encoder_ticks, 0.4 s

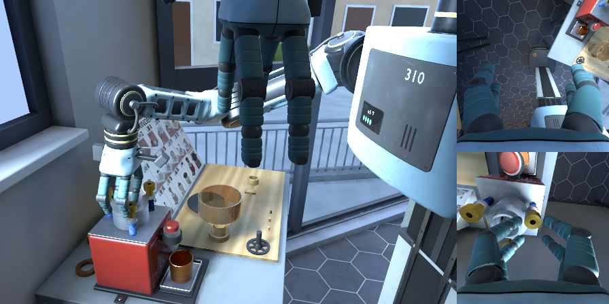R joints 57 22 -49 78 -132 103 143, 568 -154 229, 10 -3 -99, 25 97 0, 31, tips 18 -24 131, 19 24 131, -19 23 131, -19 -23 131. L joints 142 43 -109 107 -50 97 -29, 383 153 506, 0 0 -100, 0 -100 0, 112, tips 19 66 131, 19 -66 131, -19 -66 131, -19 66 131. Torso joints 786. Base. Camera 460 435 605, -17 -89 -42, -98 17 3
2702,2299,1487,2939,552,3222,3675,31,18,-24,131,19,24,131,-19,23,131,-19,-23,131,3664,2534,810,3265,1484,3153,1713,112,19,66,131,19,-66,131,-19,-66,131,-19,66,131,786,0,0,2048

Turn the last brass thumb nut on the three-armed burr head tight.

2748,2337,1412,2941,683,3156,3014,31,18,-23,131,19,24,131,-19,24,131,-19,-23,131,3664,2534,810,3265,1484,3153,1713,112,19,66,131,19,-66,131,-19,-66,131,-19,66,131,786,0,0,2048
